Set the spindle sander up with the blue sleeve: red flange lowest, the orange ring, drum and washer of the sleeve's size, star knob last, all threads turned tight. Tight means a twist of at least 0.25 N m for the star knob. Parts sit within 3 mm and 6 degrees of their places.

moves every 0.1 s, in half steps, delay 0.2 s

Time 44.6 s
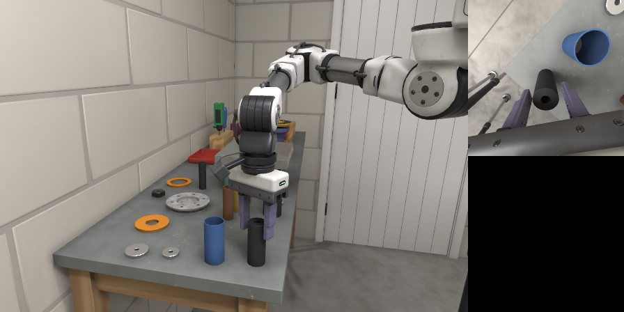C516 R508583390500600499428501569049e544501470

R500498500500500500494
R500500500
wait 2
R500500500500500500494
hold
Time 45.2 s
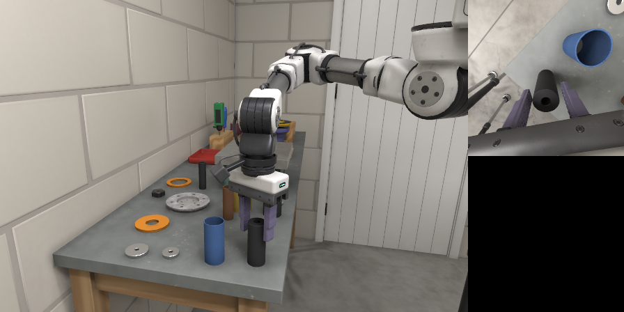C516 R508583390500600499428501569043e544501470

R500500500500500500494
hold
hold
hold
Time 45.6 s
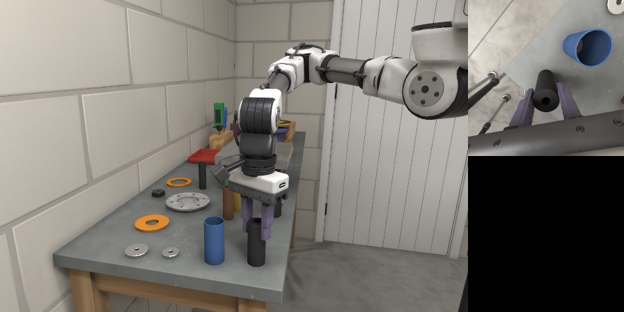C516 R508583390500600499428501569035e544501470

R499476504500500500494
R501448510
R503422528
R506412549e565448524
R505414570
